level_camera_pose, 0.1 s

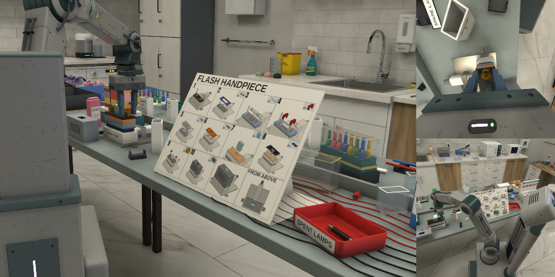R -259 269 1360, -1 100 -1, -79 -1 -61, 32. Base. Camera 384, 1 25 97, 100 -2 0
R435567590499600499421499439032 B500500500

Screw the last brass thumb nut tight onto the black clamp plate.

R435567590499600499423499436032
